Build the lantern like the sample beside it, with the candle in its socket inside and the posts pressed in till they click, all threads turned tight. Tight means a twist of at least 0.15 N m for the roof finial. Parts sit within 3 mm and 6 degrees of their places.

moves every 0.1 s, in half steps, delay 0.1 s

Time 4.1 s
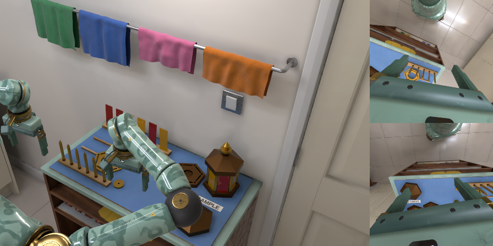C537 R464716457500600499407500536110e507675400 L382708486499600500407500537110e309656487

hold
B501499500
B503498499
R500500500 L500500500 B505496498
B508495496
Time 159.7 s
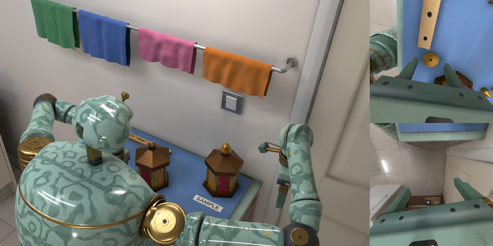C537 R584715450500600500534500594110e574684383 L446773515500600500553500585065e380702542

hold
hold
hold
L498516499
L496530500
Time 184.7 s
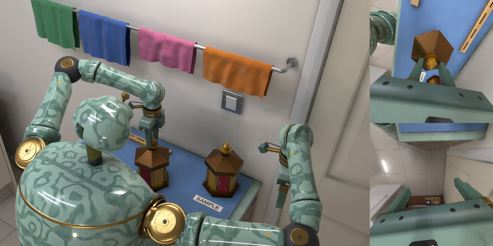C537 R584715450500600500534500594110e574685383 L480728523499600499533501594038e410656531

L498498499501398498500e500484488
L498498499501396498500e499496497
L500500500500396500500e499502502
L500498500500404500500e502502501
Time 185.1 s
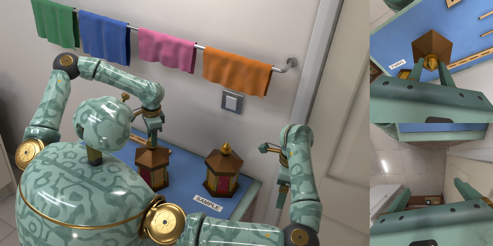C537 R584715450500600500534500594110e574685383 L480728523500600500459500591038e410652528

L498500499500440500500
L498498499500478500500
hold
L500500500500500500483
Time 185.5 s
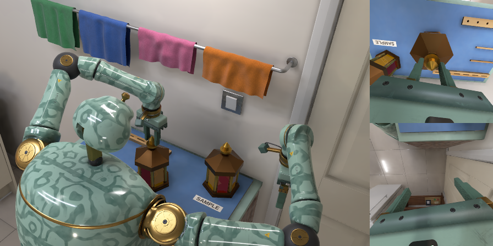C537 R584715450500600500534500594110e574685383 L480728523500600500423500563038e410651528

hold
hold
hold
hold
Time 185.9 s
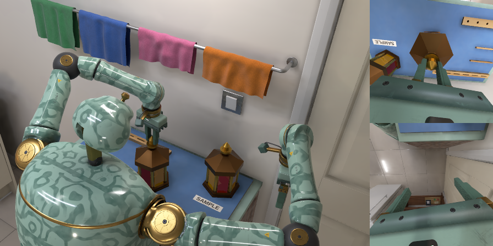C537 R584715451500600500534500594110e574685383 L480728523500600500423500563025e410651528

L501500498500500500496
hold
hold
L499500497500542500500
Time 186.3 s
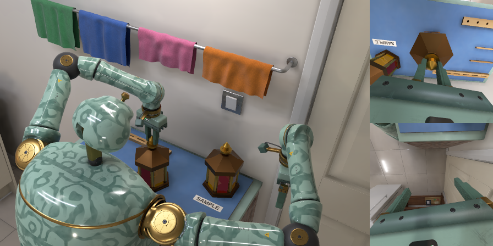C537 R584715450500600500534500594110e574685383 L480728523499600500423500563025e410651528

L499500497500584500500
L500500500498604499500
L500500500497606501500
L501500498500604500500
